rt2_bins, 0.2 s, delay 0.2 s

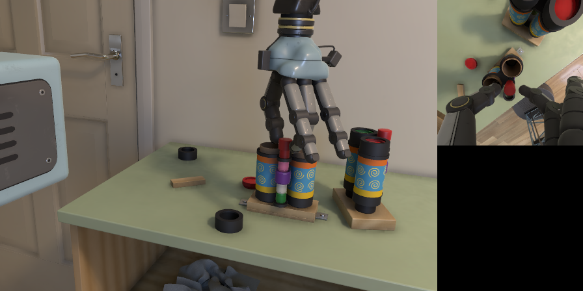R 685 -114 939, -1 0 -100, -63 -78 0, 36, tips 0 -31 175, 30 116 165, 0 28 178, -30 115 165. Camera -14 -318 1144, 86 42 -30, 44 -90 3

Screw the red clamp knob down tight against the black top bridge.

0 128 128 131 128 128 183 196 128 128 128 128 130 126 128 128 128 128 129 127
